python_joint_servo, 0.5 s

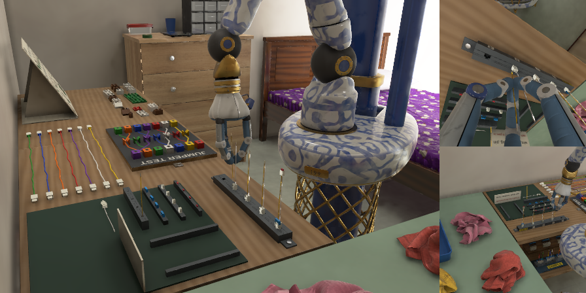R joints 44 15 12 136 17 30 -104, 351 -124 84, 11 17 -98, 53 83 20, 0, tips 0 -6 146, 6 4 146, -7 4 146. Torso joints 480. Camera 1073 298 430, -79 -50 -36, -54 84 1
arm.servo_j([0.762, 0.254, 0.213, 2.374, 0.301, 0.531, -1.820])
arm.gripper.move(0.000)
arm.move_thumb(0.000, -0.006, 0.146)
arm.move_index(0.006, 0.004, 0.146)
arm.move_middle(-0.007, 0.004, 0.146)
torso.move(0.480)

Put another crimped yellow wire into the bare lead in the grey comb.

arm.servo_j([0.740, 0.255, 0.218, 2.382, 0.299, 0.512, -1.796])
arm.move_thumb(0.000, -0.005, 0.145)
arm.move_index(0.002, 0.001, 0.144)
arm.move_middle(-0.004, 0.002, 0.145)
